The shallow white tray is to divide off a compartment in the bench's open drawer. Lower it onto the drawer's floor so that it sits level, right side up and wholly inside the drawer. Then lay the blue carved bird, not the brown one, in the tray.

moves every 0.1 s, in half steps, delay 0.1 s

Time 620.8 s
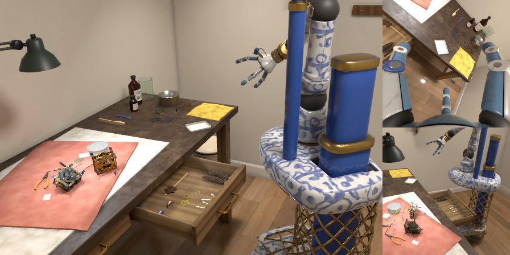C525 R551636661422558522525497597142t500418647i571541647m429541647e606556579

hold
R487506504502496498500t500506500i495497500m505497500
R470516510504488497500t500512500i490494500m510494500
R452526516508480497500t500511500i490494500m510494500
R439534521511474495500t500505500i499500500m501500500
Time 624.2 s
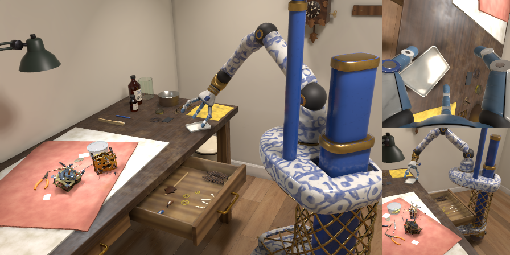C525 R488689678436573475435466568119t500432647i558534647m442534647e572588652

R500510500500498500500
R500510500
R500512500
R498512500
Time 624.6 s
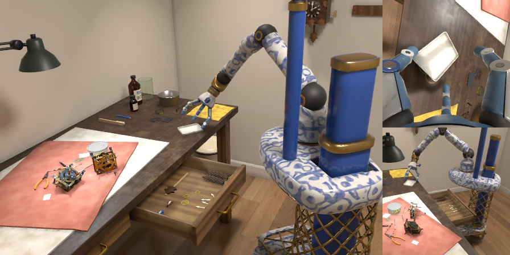C525 R488692678437573475434466567119t500432647i558534647m442534647e571590653

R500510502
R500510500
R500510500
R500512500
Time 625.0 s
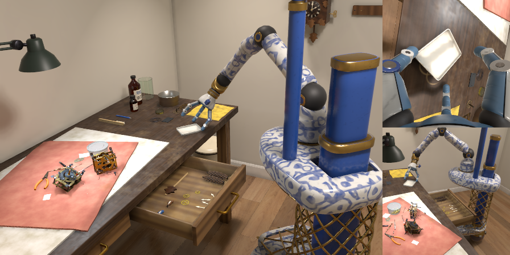C525 R488694678436573475434466567119t500432647i558534647m442534647e571591655

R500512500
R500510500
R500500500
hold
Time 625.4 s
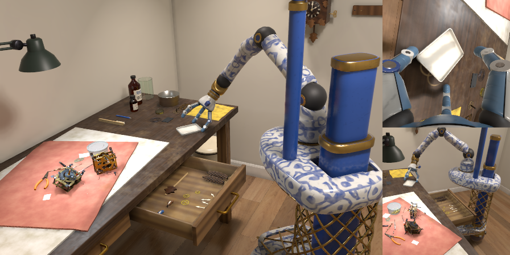C525 R488696678437573475434466567119t500433647i558534647m442534647e571592655

Rm499499499
hold
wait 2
R493496489500498502500
R482494480500496502500
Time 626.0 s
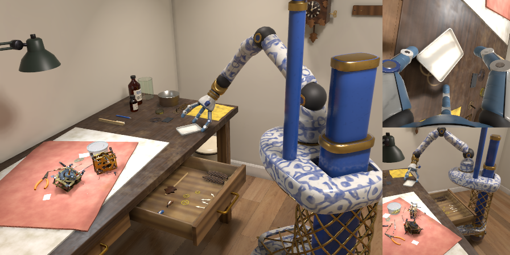C525 R487696678437573475434466567119t500432647i558534647m442533646e571592655

R467496474500494502500
R455498474500494500500
R457502476
R466504482t500503500i499499499m504498500
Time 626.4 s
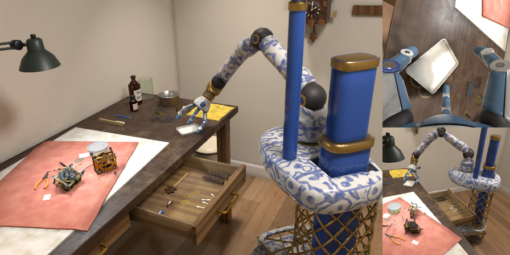C525 R480695672437572472432466564119t500432647i558534647m441533646e567593654

R483504492t500505500i497498499
Rt500505500i496498500m506497501
R502502500i495498500
R502502500t500502500i495497500m505497500
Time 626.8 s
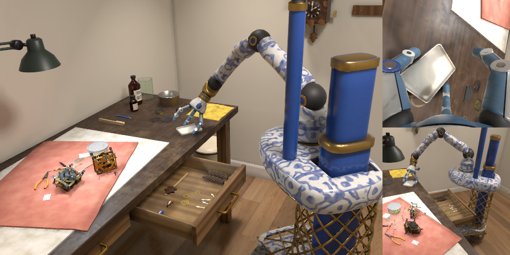C525 R477696671437573472432466564110t500437647i555532646m446531646e565595653

R502504500t500502500i496497500m504498500
Rt500505500i494496500m506497500
Rt500510500
R500502502t500510500i495498500m504498500
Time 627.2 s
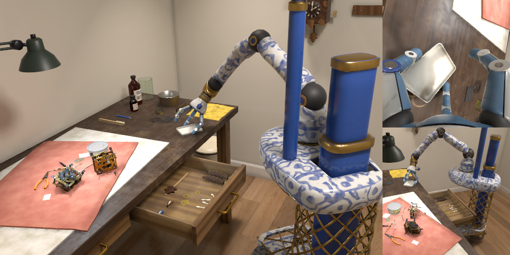C525 R477696671437573472432466565099t500441646i549528646m451528647e565595653

Rt500497500i495498500m500499500
Rt500498500i496498500m505495500
Rt500502500i493496500m509492500
Rt500508500i490494499m513492499
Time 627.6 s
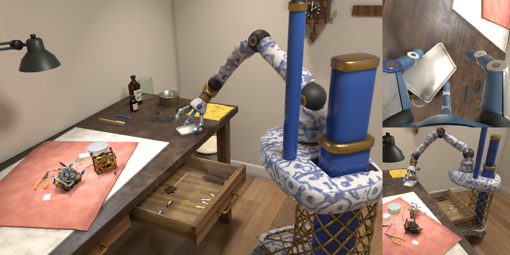C525 R477696671437572472432466565093t500442647i544526646m453528647e565595654

R500494500t500509500m511493499
R500484500t500514500i491494499m512490499
R500476500t500515499i493496499m511488498
R500472500t500513499m510486498
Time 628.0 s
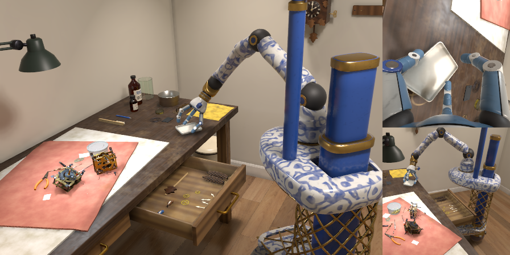C525 R477694671437573472432466565082t500444647i534519645m457530646e565594653

R500472500t500510499i499500500m507486499
R500474498t500507500i504502501m505487500
R502484500t500506500i506503501m503489500
R502494500t500505500i507504501m503491500
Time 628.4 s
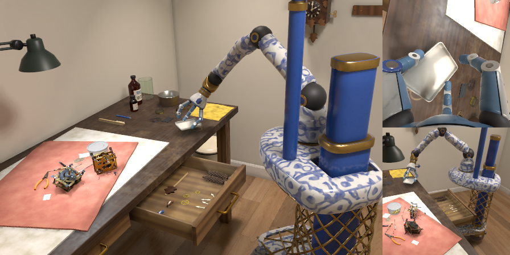C525 R477689671437572472432466564082t500444646i533519646m456529647e566591651

hold
Rt500508500i499500500m508490499
R500498496t500512500i493496499m513487498
R498492480500498500500t500513500
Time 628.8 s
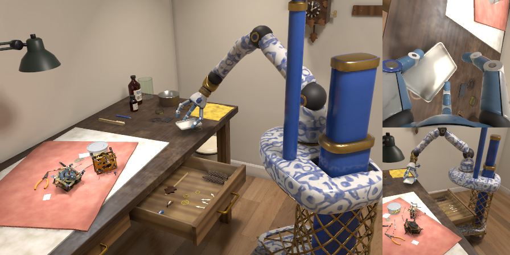C525 R477689671437572472432466564086t500443646i537521646m454528647e566590651

R497484459500494500500
R496480437500490500500t500510500i500499500m510487499
R496480419500488500500t500508500i504502501m506488500
R494484403500486500500t500506500i506503501m505490500
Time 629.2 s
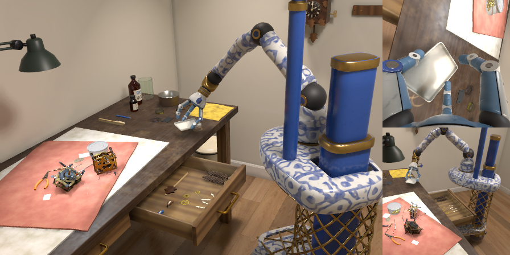C525 R477686661438572469429465561081t500444647i531518645m456529646e567587648

R493490390500486500500t500505500i506504501m504491500e494472465
R494496388500484500500e492476465
R496498389500484500500t500509500i498499500m510489499
R496498389498484500500t500512499i494496498m513487498
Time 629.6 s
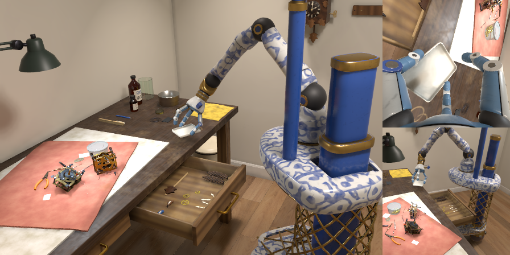C525 R476684638442573463423465553086t500443646i537521647m454528647e566581641

R494500386498484500500i493496498m514487498
R494500388500486500500m513486498
R494500388500484500500t500510500i500500501m509487499
R494498388500484500500t500507500i504503501m506488499
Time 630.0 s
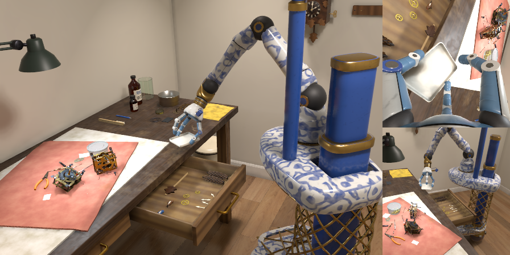C525 R475684615446573458418465545080t500444646i531518645m456529646e564578636

R494498386500484500500t500506500i506504501m505490499
R496500387500484500500t500505500i506504501m504492500
R496500389498486500500e472500464
R494500388498486500500t500508500i499499500m508490499e468502462
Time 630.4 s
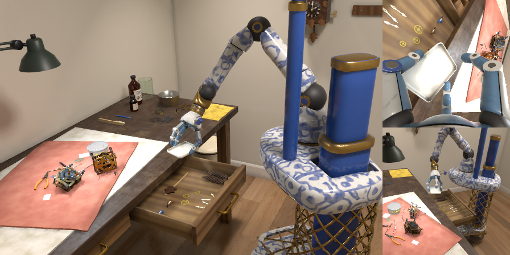C525 R474684591451573452413465535086t500444646i537521646m454528646e560578630

R494500386500484500500t500511500i494496499m513487499e468504462
R494500388500484500500t500512500i493496499
R493500390500486500500i495497499
R496504389500484500500t500510500i499500500m510487499
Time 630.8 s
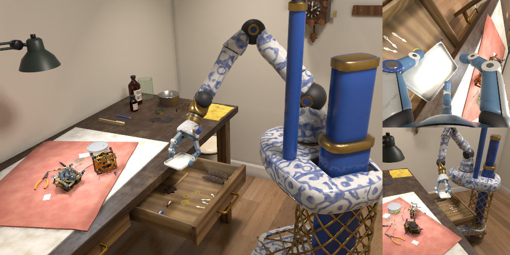C525 R473684564458573446409465524081t500444646i531518645m456529647e551579620

R495516391500484500500t500508500i504502500m506488499
R494538399500486500500t500506500i506503501m505490500
R497560413500486500500t500505500i506503501m504492500
R498582435500488500500m505492500
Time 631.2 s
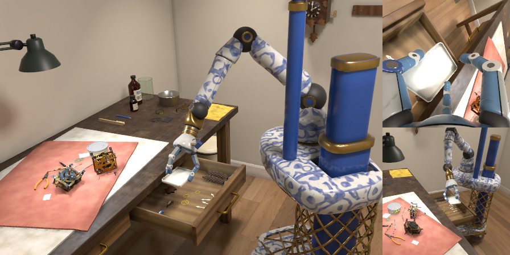C525 R473690545463573442407466515085t500444646i535520646m454528647e544584614

R499594458500492500500t500509500i498499500m510489499
R499592476t500512500i493497499m513487499
R499582488i493496498m513486498
R500564496
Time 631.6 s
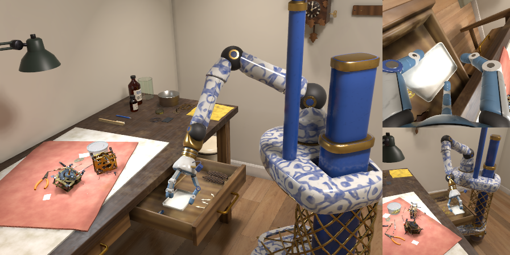C525 R473708536467573441406466510083t500444647i533519646m455529647e532602615

R500546500t500510500i501500500m509487499
R500526500t500508500i504502501m506488499
Rt500506500i506504502m505491500
Ri506503501m504492500
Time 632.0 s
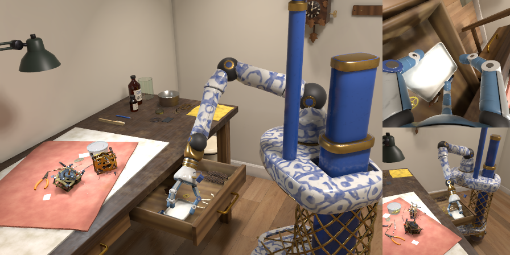C525 R473717535466573440407466511083t500444647i533519646m455528647e529614620

Rt500507500i502501500m506490499
Rt500511499i496498499m511487498
R502504500t500512500i493496499m513486498
R502508498
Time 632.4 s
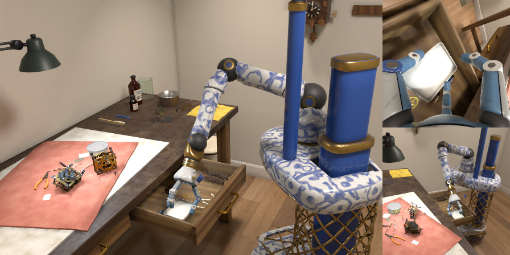C525 R473717535466573441407466511083t500444646i533519646m455528647e529615621

R504510497t500511500i498499500m511486499
R504508497t500509500i503502500m508488499
R504508499t500507500i505503501m506490500
R502510498500502500500t500506500i506504501m505492500
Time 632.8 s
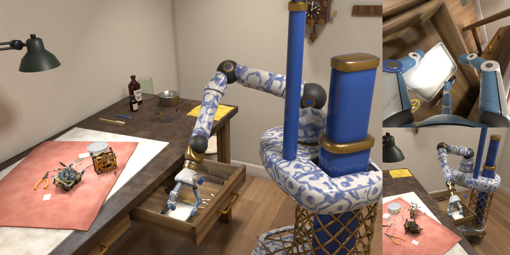C525 R473719535466573441407466511082t500444647i532519645m455528647e528617622

R502510498
R502510498t500509500i499500500m509489499
R502510498t500511499i495497498m513486498
R502510498t500512499i494496498
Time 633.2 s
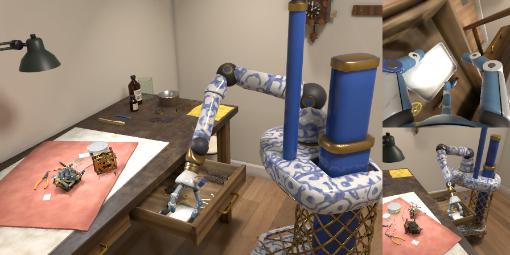C525 R474721535466573441407466512085t500444647i536521646m454529647e528621623

R502510500
R502510500t500510500i500500501m511486499
R500510500t500508500i503502501m508488499
R500510500t500506500i505503501m506490499
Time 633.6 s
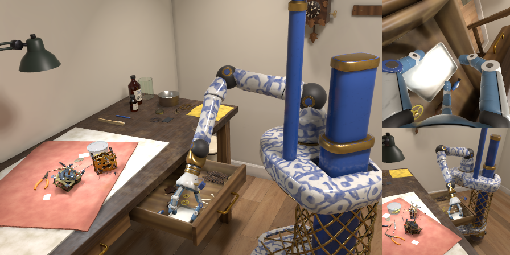C525 R474724534466573441407466512082t500444646i532519645m455529647e528624624

R500500500t500505500i506503501m505491500
Rm505492500
hold
hold
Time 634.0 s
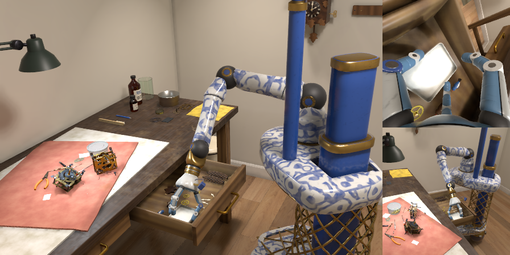C525 R474724534466573441407466512086t500444646i537521646m454529647e528624624

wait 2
Rm506493500
R500498500t500502500m503496500
Rt500499500m499500500
Ri501501500
R500498500t500499500i502501500m498501500
Rt500498500i503502500m498501500
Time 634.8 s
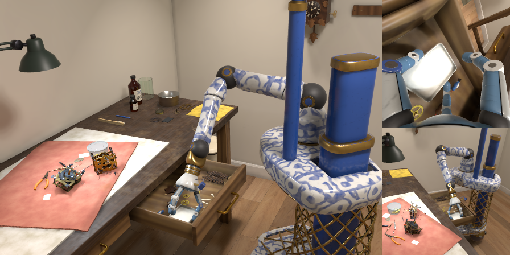C525 R474723534466573441407466512089t500443646i538522646m452530647e528624624

hold
hold
Rt500502500i504503500m501499500
R500498500t500499500i510506500m498500500
R500496500t500504500i506504500m502497500
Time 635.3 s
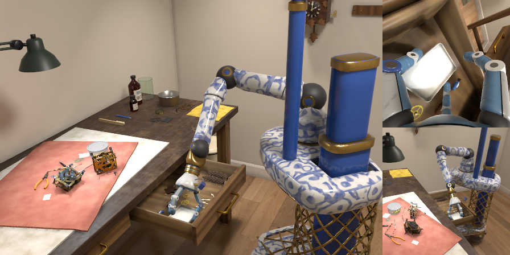C525 R474723534466573441407466512094t500441646i541524646m451530647e528624624

R498494498t500498500i509505500m497500500
R499492496t500499500i502501500m500499500
R499494496t500495500i506503500m495502500
R500496498t500497500i500499500m500499500
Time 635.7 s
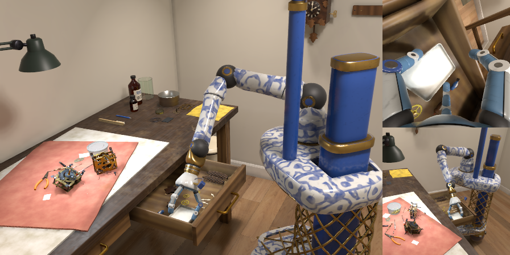C525 R473722534466573441407466512101t500441646i550529647m450529647e528622623

R498496498t500496500i505502500m496503500
Rt500496500i505503500m495503500
R500498500
hold
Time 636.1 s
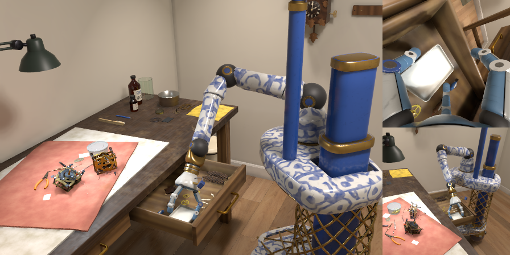C525 R473722533466573441407466512109t500436646i554531647m446531647e528622622

hold
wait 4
R500492500
R500482500
R500474500
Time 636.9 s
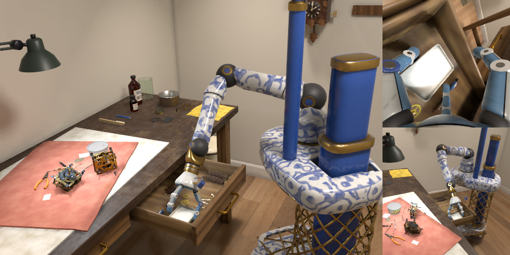C525 R473721534466573441407466512115t500435646i556532647m443533647e528621623

R500472500500502500500t500507500i498499500m502499500
R498472504504506497500t500513500i493496500m507496500
R493474505507510493500t500514500i490494500m510494500
R487480504512514487500t500508500i490494500m510494500
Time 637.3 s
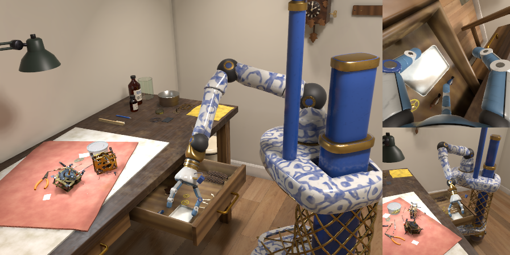C525 R473716534465574442407466513107t500441647i554531647m446531647e529614620

R483486508514516486500i490494500m510494500
R477486509516518486500t500501500i490494500m510494500
R476488511516520486500t500503500i490494500m510494500
R477490509516520486500t500506500i490494500m510494500
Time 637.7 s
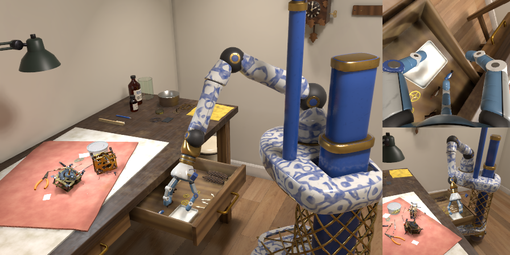C525 R470713536467582452406474521083t500449647i542524647m458524647e531598596

R479496509516520484500t500510500i489494500m511494500
R478500511518518484500t500512500i490494500m510494500
R480504512518518484500t500512500i495498500m505498500
R480506512518520486500t500511500i496498500m504498500
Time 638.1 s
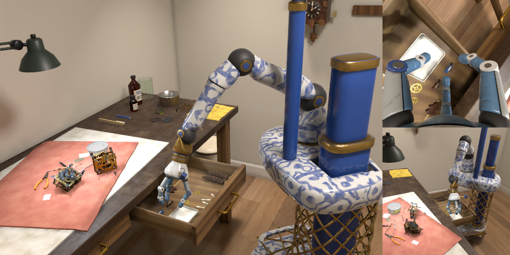C525 R465712538471589465407482531058t500459647i530517647m470517647e536595571

R481508510518520486500t500503499i494497498m506497498
R483508510518518486500t500501500i498499500m502499500
R482508512516518484500t500501500i499499500m501499500
R482510512516520484500t500506499i496498499m504498499e491546475
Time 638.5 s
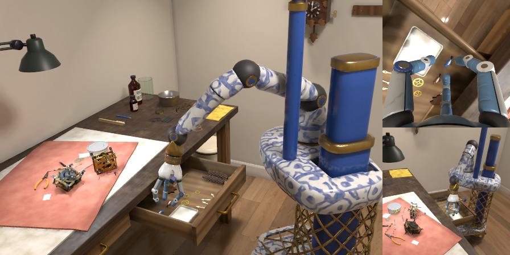C525 R462714541478595479410488542044t500467646i525514646m475514646e538602558

R481510510516520486500t500503500i501500500m499500500e486548486
R481512510516518486500t500502499i497498499m503498499e483552492
R483514508516518486500t500499501i503501501m497501501e481560492
R483518504516518486500i502501501
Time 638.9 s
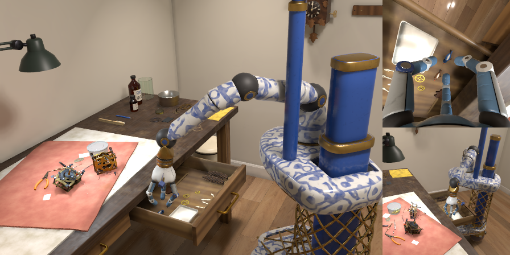C525 R458716543487599493415493552041t500471646i524514646m476514646e535612554

R486520502514516488500
R490522501
R494520499
R496510500
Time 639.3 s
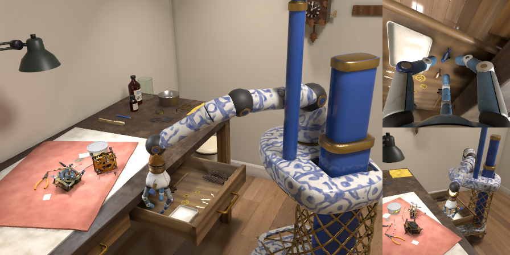C525 R455721544495600503420495560044t500470647i526514647m474514647e532625554

R498504500500500500500
hold
hold
Rt500503500i497499500m503499500
